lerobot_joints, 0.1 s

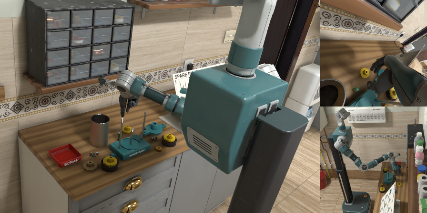R joints 41 13 -39 75 -4 -97 79, 643 -145 982, 0 0 -100, 60 -80 0, 33, tips 15 23 124, 24 70 125, 7 71 125, -10 41 66, -22 39 59. Torso joints 869. Base. Camera -349 691 1721, 60 -65 -47, -66 -73 15
{"j1.pos": 41.3, "j2.pos": 13.2, "j3.pos": -38.9, "j4.pos": 75.2, "j5.pos": -3.6, "j6.pos": -96.8, "j7.pos": 79.4, "grip.pos": 34, "thumb_x.pos": 15.2, "thumb_y.pos": 22.9, "thumb_z.pos": 124.1, "index_x.pos": 24.2, "index_y.pos": 70.2, "index_z.pos": 125.2, "middle_x.pos": 6.5, "middle_y.pos": 70.6, "middle_z.pos": 125.4, "ring_x.pos": -9.9, "ring_y.pos": 40.6, "ring_z.pos": 65.6, "little_x.pos": -21.6, "little_y.pos": 38.8, "little_z.pos": 59.2, "t1.pos": 869.1, "forward.pos": 0.0, "left.pos": 0.0, "turn_left.pos": 0.0}

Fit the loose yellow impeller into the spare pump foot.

{"j1.pos": 43.3, "j2.pos": 12.1, "j3.pos": -36.6, "j4.pos": 65.7, "j5.pos": -5.8, "j6.pos": -94.6, "j7.pos": 84.4, "grip.pos": 34, "thumb_x.pos": 15.5, "thumb_y.pos": 23.2, "thumb_z.pos": 123.8, "index_x.pos": 24.2, "index_y.pos": 70.1, "index_z.pos": 125.2, "middle_x.pos": 6.5, "middle_y.pos": 70.5, "middle_z.pos": 124.8, "ring_x.pos": -10.0, "ring_y.pos": 40.6, "ring_z.pos": 65.5, "little_x.pos": -21.4, "little_y.pos": 38.8, "little_z.pos": 59.3, "t1.pos": 869.0, "forward.pos": 0.0, "left.pos": -0.1, "turn_left.pos": 0.0}
